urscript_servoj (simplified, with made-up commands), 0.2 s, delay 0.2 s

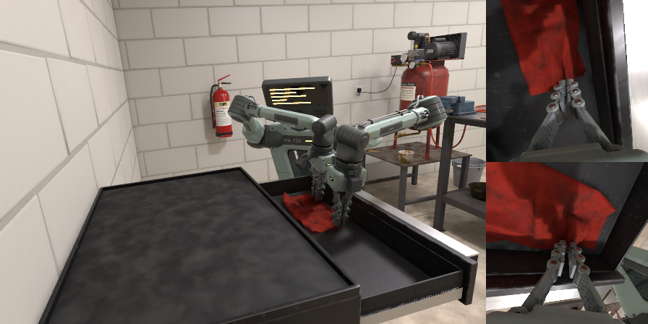R joints 120 -12 -104 70 -45 94 120, 417 166 887, -21 -15 -96, -68 -69 26, 7. L joints -53 134 55 84 126 -89 -106, 559 269 879, -14 -15 -98, -71 71 0, 2. Torso joints 232. Camera 1367 451 1291, -83 -49 -28, -49 87 -7
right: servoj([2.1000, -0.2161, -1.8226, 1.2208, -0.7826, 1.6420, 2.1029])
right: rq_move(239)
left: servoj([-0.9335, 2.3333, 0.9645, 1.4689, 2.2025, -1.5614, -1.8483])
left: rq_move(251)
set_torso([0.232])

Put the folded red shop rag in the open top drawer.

right: servoj([2.0992, -0.2228, -1.8454, 1.2119, -0.8133, 1.6335, 2.0937])
right: rq_move(243)
left: servoj([-0.9345, 2.3343, 0.9641, 1.4669, 2.2020, -1.5616, -1.8494])
left: rq_move(254)
